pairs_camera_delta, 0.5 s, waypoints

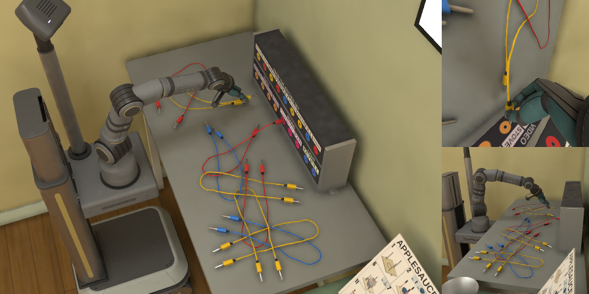R 86 -184 2096, 78 43 46, -27 -43 86, 3, tips 13 28 104, 13 49 105, 5 38 53. Base. Camera 1580, -2 -64 -77

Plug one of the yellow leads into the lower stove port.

position x=+31 y=+9 z=+19 rotation rx=-2.2 ry=-0.7 rz=-2.0 grip=-3 thumb thumb_x=+1 thumb_y=+14 thumb_z=-5 index index_x=+2 index_y=-13 index_z=-5 middle middle_x=+0 middle_y=-1 middle_z=+1 | base forward=+0 left=+0 turn_left=+0.0
